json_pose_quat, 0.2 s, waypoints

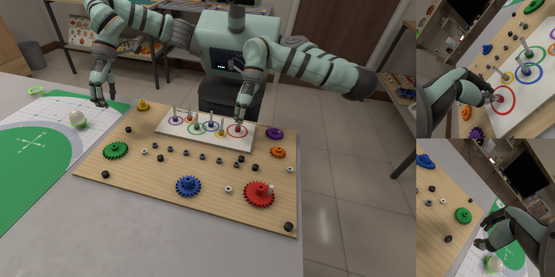R 635 -272 126, 0 0 -100, 100 -1 0, 27, tips 12 19 104, 20 59 105, 6 59 106. L 521 101 71, 0 0 -100, -100 1 0, 1, tips 13 -31 105, 21 -45 106, 6 -46 106. Base. Camera 1075 151 482, -71 -19 -67, -29 96 3
{"right": {"position": [0.635, -0.272, 0.126], "rotation": [0.001, -0.710, -0.704, -0.001], "gripper": 0.027, "thumb": [0.012, 0.019, 0.104], "index": [0.020, 0.059, 0.105], "middle": [0.006, 0.059, 0.106]}, "left": {"position": [0.521, 0.101, 0.071], "rotation": [0.000, 0.705, -0.709, 0.002], "gripper": 0.001, "thumb": [0.013, -0.031, 0.105], "index": [0.021, -0.045, 0.106], "middle": [0.006, -0.046, 0.106]}, "base": [0.000, 0.000, 0.000]}

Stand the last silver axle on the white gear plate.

{"right": {"position": [0.635, -0.272, 0.127], "rotation": [0.001, -0.708, -0.706, 0.000], "middle": [0.006, 0.059, 0.105]}, "left": {"position": [0.521, 0.101, 0.065], "rotation": [0.004, 0.708, -0.707, 0.001], "gripper": 0.000, "thumb": [0.013, -0.034, 0.104], "index": [0.020, -0.042, 0.105], "middle": [0.006, -0.045, 0.105]}, "base": [-0.001, 0.000, 0.000]}
